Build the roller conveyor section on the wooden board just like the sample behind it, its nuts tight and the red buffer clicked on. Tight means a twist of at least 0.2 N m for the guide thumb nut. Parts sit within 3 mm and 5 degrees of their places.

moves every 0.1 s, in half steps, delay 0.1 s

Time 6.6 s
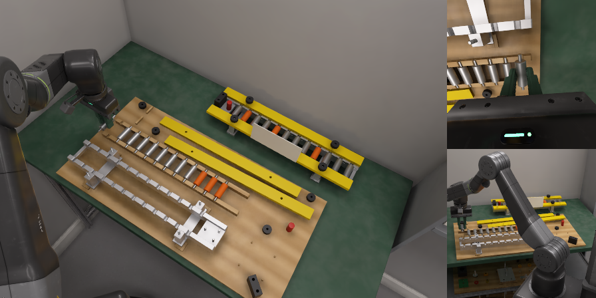C557 R423703401500600500415500552018e419586325

R448486417
R456502429
R467514447
R481520468
R493518483
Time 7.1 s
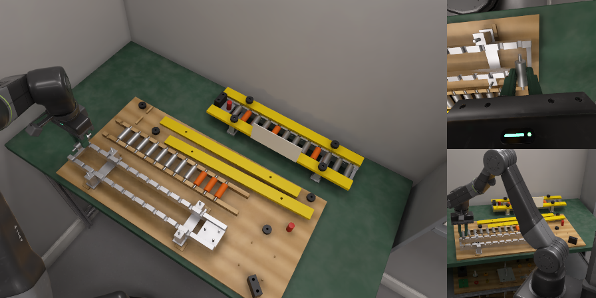C557 R412703383501600500415500552018e414580316

R498512494
hold
hold
hold
R501512498
R499524498
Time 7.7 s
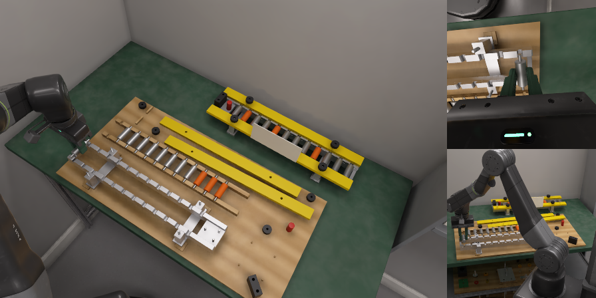C557 R411705382500600500415500552018e413581317

R500526500
R500522500
R501512498
hold
hold
